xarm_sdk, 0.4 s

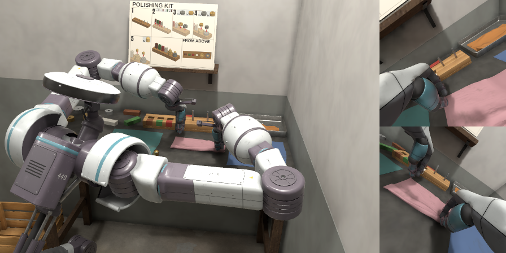R 664 -274 834, 8 4 -100, 91 41 9, 0, tips 23 66 149, 29 83 153, 6 75 154. L 689 -59 861, 2 -2 -100, -91 -42 -1, 6, tips 22 -45 154, 30 -71 154, 6 -71 155. Base. Camera -586 -866 1582, 78 46 -43, 52 -85 3
right.set_servo_cartesian([663.6, -274.4, 833.7, 174.9, -0.1, 114.4])
right.set_gripper_position(0)
right.move_thumb(23.0, 66.4, 148.6)
right.move_index(29.4, 82.8, 153.2)
right.move_middle(5.8, 74.6, 153.6)
left.set_servo_cartesian([688.8, -58.9, 860.6, -179.6, -1.3, -65.4])
left.set_gripper_position(39)
left.move_thumb(21.5, -45.2, 153.7)
left.move_index(29.9, -70.9, 154.5)
left.move_middle(5.8, -71.4, 154.6)
base.move(0.0, 0.0, 0.0)

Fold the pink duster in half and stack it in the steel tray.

right.set_servo_cartesian([663.5, -274.5, 833.9, 174.9, -0.1, 114.4])
right.move_thumb(23.4, 74.5, 144.7)
right.move_index(29.1, 76.1, 151.4)
right.move_middle(6.1, 70.0, 151.6)
left.set_servo_cartesian([648.6, -78.3, 875.1, -179.5, -1.8, -65.4])
left.move_thumb(21.6, -45.3, 153.8)
left.move_index(30.0, -70.7, 154.5)
left.move_middle(5.8, -71.1, 154.6)
